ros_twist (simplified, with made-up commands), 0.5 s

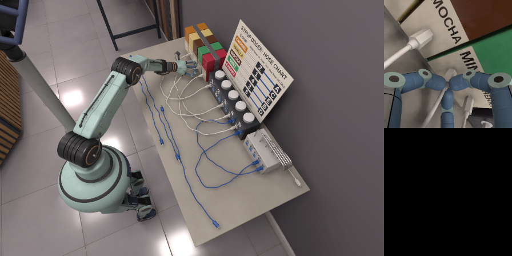R 678 437 54, 91 0 -42, 21 -87 45, 7, tips 0 -12 129, 9 5 130, -11 5 129. Base. Camera 247 -498 1086, 20 45 -87, 91 -40 -1

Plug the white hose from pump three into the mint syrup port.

twist: {linear: {x: 0.000, y: 0.002, z: 0.003}, angular: {x: 0.00, y: 0.00, z: 0.00}}
gripper: {position: 0.000}
thumb: {thumb_x: 0.000, thumb_y: 0.000, thumb_z: 0.000}
index: {index_x: -0.002, index_y: 0.000, index_z: 0.000}
middle: {middle_x: 0.000, middle_y: 0.000, middle_z: 0.000}
cmd_vel: {linear: {x: 0.000, y: 0.000}, angular: {z: -0.002}}
